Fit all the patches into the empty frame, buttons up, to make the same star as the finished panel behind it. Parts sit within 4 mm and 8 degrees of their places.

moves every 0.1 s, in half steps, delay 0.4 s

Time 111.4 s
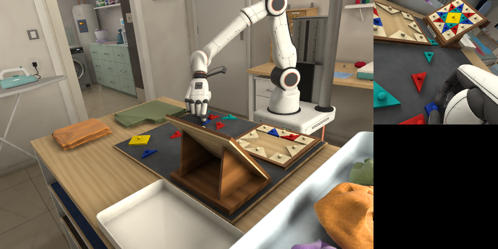C524 R509622538501600501480501402003t524548654i525584657m509561605r486557594l469555585e598505583

Rt501502499m500500496r500500496l501501496
Rt500504499i500496499m500500495
R500490500i500497499m500500495r500500496l501501496
R500480500t500503499m500500495r500500496l500501496
R502470499501502502500m500500496r500500496
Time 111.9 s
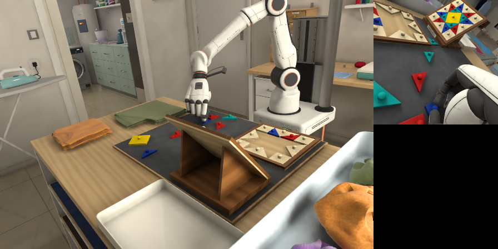C524 R509622538501600501480501402001t524549655i526581657m509561605r486557594l470555585e598505584

R504466495500504500500m500501496r500501496l500501497
R511464487500510500500
R517468478500518500500
R526482466500526500500r499501499
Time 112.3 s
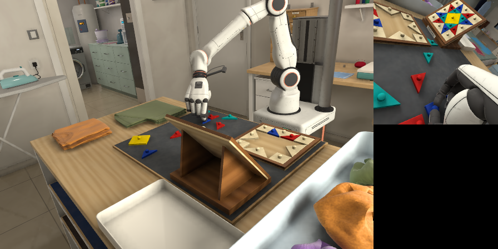C524 R509620538501600501480501402000t524550655i526580657m509562598r486557588l470557580e599505584

R532494457500534500500
R535498453498536501500
R535498453499536503500
R531498455501536502500
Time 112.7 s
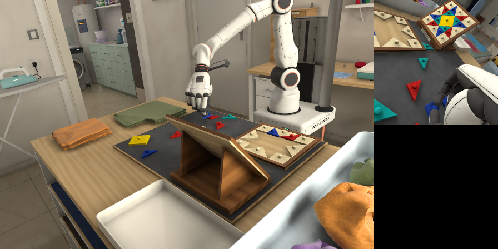C524 R511613535501600501472501404000t524550654i526580657m509562594r486558585l469558577e606504584

R532498457498534501500
R530498461498530501500
R526500466498528501500
R522498468498526501500
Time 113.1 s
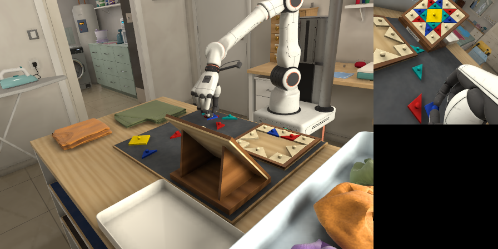C524 R517612525501600501448501414000t524550654i526580657m509563594r485559584l469558576e617503587

R521498469500524500500
R521498469500524500500
R521500469497524499500
R523500469497524499500
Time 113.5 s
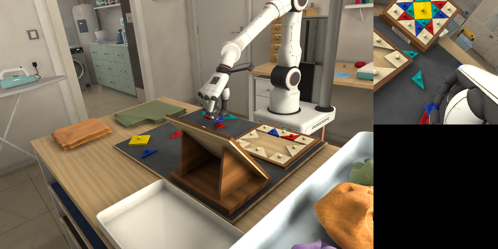C524 R523613517501600501430501429000t524550654i526580657m509563594r485559584l469558576e623503590

R523500469500524500500
R524498467500526500500
R525498461500530500500
R530500456500534500500
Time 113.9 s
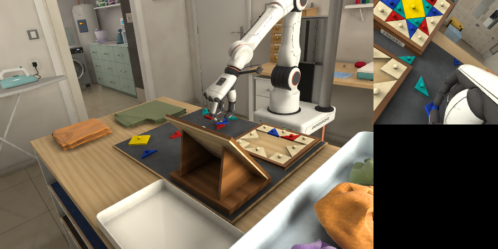C524 R528612510501600501418501442000t524550654i526580657m509563594r485559584l469558576e623503592

R530500453500536500500
R530500453500536500500
R532500452500536500500
R533500454500536500500
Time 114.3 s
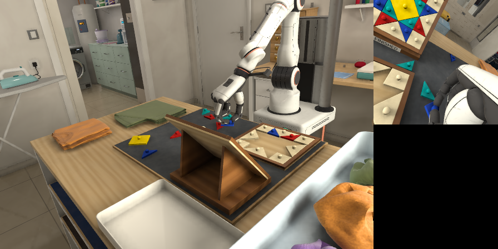C524 R533612502501600500408501460000t524550654i526580657m509563594r485559584l469558576e621503592

R533500454499536498500
R531500455501536497500
R525504461501530497500
R521510469501524497500
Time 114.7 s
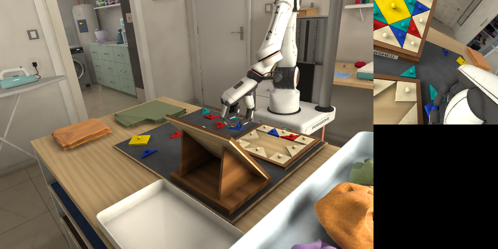C524 R540612492500600500401500486000t524550654i526580657m509563594r485559584l469558576e615503584

R515512482499516498500
R508510490500508500500
R503506498
hold
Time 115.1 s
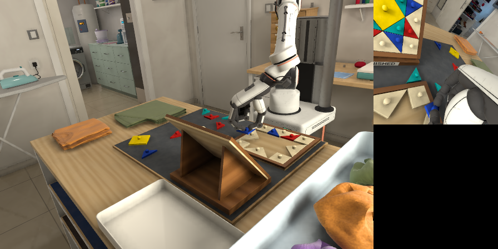C524 R546613482500600500401500513000t524550654i526580657m509563594r485559584l469558576e611504571

R499498503499500498500
hold
R499500503
R499508503
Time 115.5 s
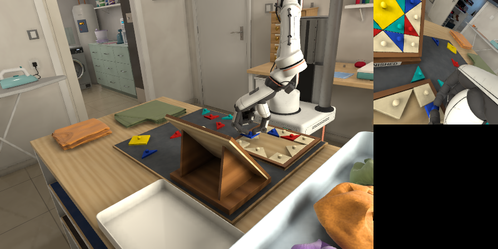C524 R548615479500600501402499521000t524550654i526580657m509563594r485559584l469558576e610506565

R499516503499498498500
R501522502
R499522503500498500500
R497516502
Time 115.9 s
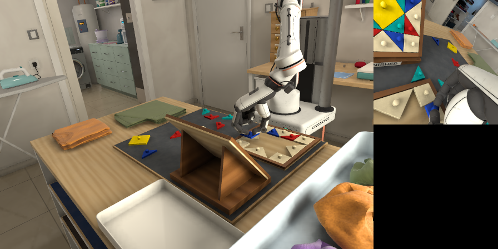C524 R548615479500600500402500521000t524550654i526580657m509563594r485559584l469558576e610506566

R493508504
hold
hold
hold
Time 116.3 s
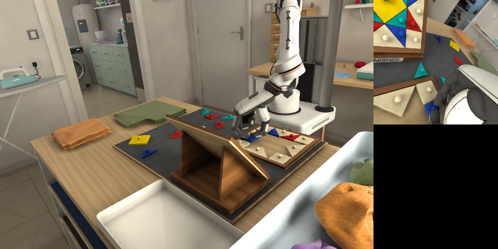C524 R549620479501600500402501520000t524550654i526580657m509563594r485559584l469558576e609506564

Rt500502499i500499499
Rt500501500i500499500
Rt500499500i500501500
Rt500498500i500501500
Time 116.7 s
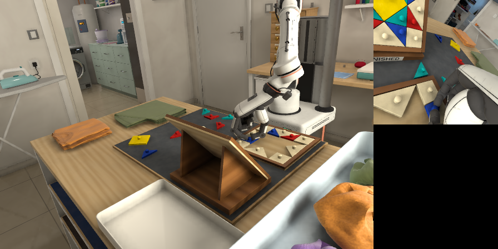C524 R548621479501600500402501520001t524550654i526581657m509563594r485559584l469558576e609506564

Rt500497500i500502500
Rt500497500i500503500
Rt500494500i499509500m500500503r500500503l500499502
Rt500496500i498509500m500499507r500501504l501498505
Rt500498500i498508500m500500508r500500505l501498506
R498498501i499505500m500500507r500501504l501499505
R498494501m500500503r500500503
R499486503i500499500m499500503r500500503l500500502
R498474504i500496500r500499502
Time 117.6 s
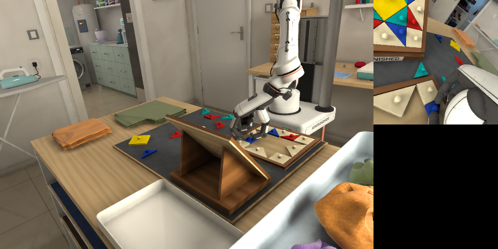C524 R548621479501600500402501520011t524544654i525589656m509562598r486558587l469557579e609506564

R493466504500502500500
R480466510500508500500r500499501
R462474518500514500500i500498500r500499501
R439482528500520500500
